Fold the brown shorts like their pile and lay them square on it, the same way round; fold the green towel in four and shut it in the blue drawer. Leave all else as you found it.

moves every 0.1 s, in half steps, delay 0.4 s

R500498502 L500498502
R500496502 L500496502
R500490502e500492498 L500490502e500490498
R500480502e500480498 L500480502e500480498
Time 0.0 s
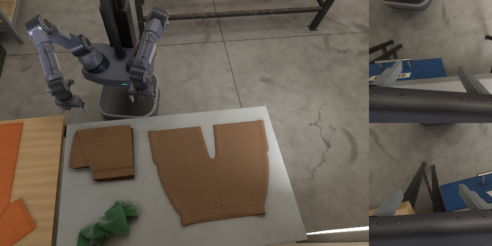C564 R361802415500600500600500494110e333722484 L455789425500600500600500494110e474715500

R500470502e500470498 L500470502e500470498
R500460502e500462498 L500460502e498462498
R500452500e500458500 L500452502e498458500
R500444500e500456500 L500444502e500456500
R500450502e500458500 L500448502e500458498
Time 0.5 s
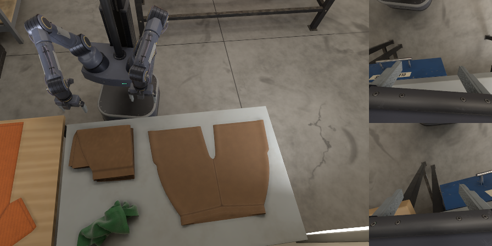C564 R361800415500600500600500494110e333720484 L455787425500600500600500494110e474713500

R500454502e500456500 L500454500e500458498
R498454502e502456500 L498456502e498456498
R500458502e500458498 L498458502e498458498
R500456502e500458498 L500456502e500458498
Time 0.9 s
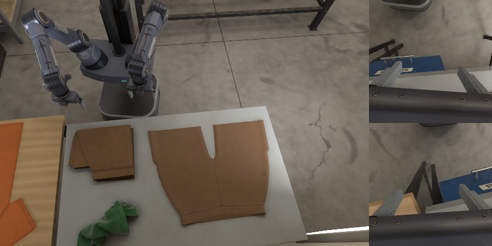C564 R362790415500600500600500494110e333711485 L455777425500600500600500494110e474705500

R500456502e500458498 L500456502e500458498
R500456502e500458498 L500458502e500458498
R500456502e500458500 L500456502e500458498
R498458502e500458498 L500456502e500458498
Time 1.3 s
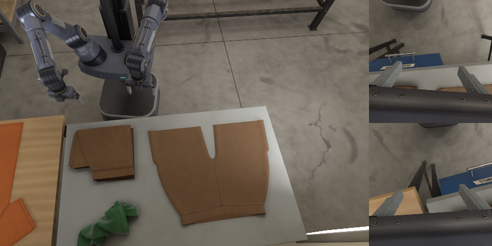C564 R362780415500600500600500494110e333702485 L455768425500600500600500494110e474696500

R500456502e500458500 L500454502e498456498
R500458502e500458498 L500458502e498456498
R500456502e500458498 L500456502e500458498
R500456502e500458498 L500456502e500458498
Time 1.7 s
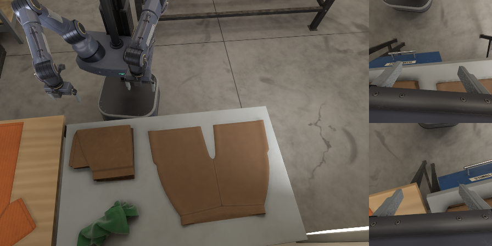C564 R362771415500600500600500494110e333693485 L455759425500600500600500494110e474687500

R500454502e500456500 L500454502e500456498
R500456502e500456498 L500458502e498456498
R498456502e500458498 L500456502e498456498
R498458502e500458498 L498456502e500458498
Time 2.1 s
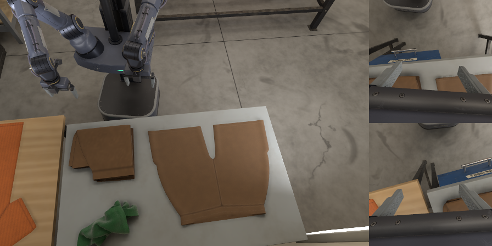C564 R362763415500600500600500494110e333684485 L455750425500600500600500494110e474678500

R500456502e500458500 L498454502e500458498
R502456502e500458498 L500458502e500458498
R500456502e500456498 L500456502e500456498
R498462502e500458498 L500462504e500456498
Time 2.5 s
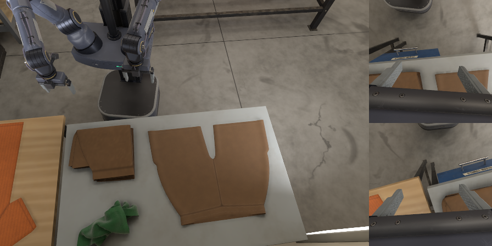C564 R361753415500600500600500494110e333674485 L455741425500600500600500494110e474668500

R500468502e500460496 L500468502e498458498
R500478502e500474496 L500478502e498472496
R500488502e500488498 L500486502e500486498
hold
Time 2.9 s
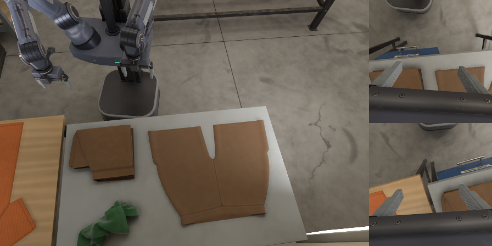C564 R362744415500600500600500494110e333665485 L455732425500600500600500494110e474659500

hold
hold
B503502502
B512508507
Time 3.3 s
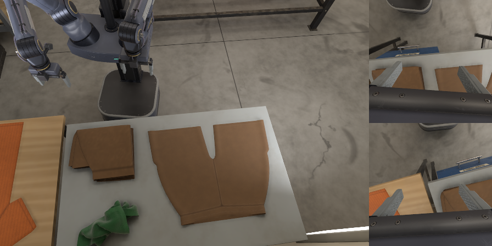C564 R361740415500600500600500494110e333659484 L455727425500600500600500494110e474653500

B524516513
B535523519
B544529524
B549533527
